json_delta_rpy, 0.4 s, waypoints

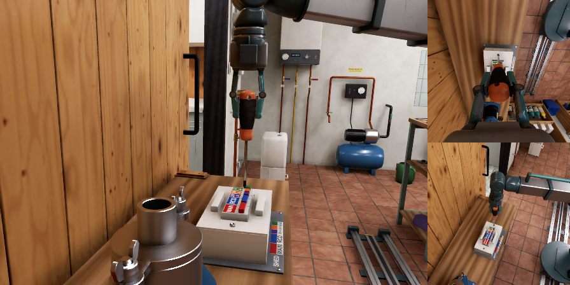R 701 223 229, -1 1 -100, -100 -9 1, 32. Camera 629 918 309, 19 -96 -21, -98 -20 2

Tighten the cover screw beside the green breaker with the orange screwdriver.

{"arm": {"position": {"x": 0.0, "y": 0.0, "z": -8.0}, "rotation": {"roll": 0.0, "pitch": 0.1, "yaw": 15.7}, "grip": 0.00}}
